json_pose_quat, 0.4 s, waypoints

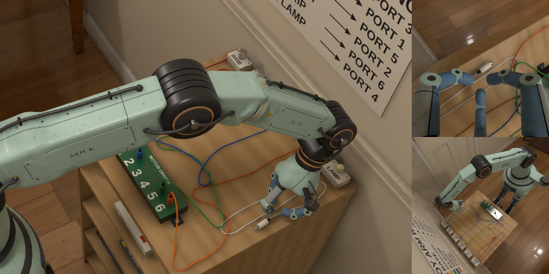R 533 -181 43, -36 -4 -93, -54 82 17, 24, tips 0 -20 132, 17 10 132, -17 10 133. Base. Camera -89 -635 1249, 39 46 -80, 84 -53 11
{"arm": {"position": [0.533, -0.181, 0.043], "rotation": [0.181, 0.297, -0.937, -0.034], "gripper": 0.024, "thumb": [0.000, -0.020, 0.132], "index": [0.017, 0.010, 0.132], "middle": [-0.017, 0.010, 0.133]}, "base": [0.000, 0.000, 0.000]}

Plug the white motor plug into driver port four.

{"arm": {"position": [0.520, -0.182, 0.009], "rotation": [0.275, 0.300, -0.912, -0.056], "thumb": [0.000, -0.021, 0.132], "middle": [-0.018, 0.011, 0.132]}}
